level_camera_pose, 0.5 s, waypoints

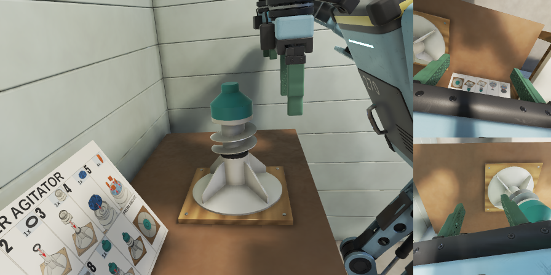R 184 116 975, 0 100 -1, 7 -1 -100, 66. L 123 127 485, 0 100 0, -14 0 -99, 110. Base. Camera 507, -3 36 93, 100 9 0
R546529494500600499507499400066 L531532371500600500486500401110 B500500500

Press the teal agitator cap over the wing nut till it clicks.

R546529494500600500507500400066
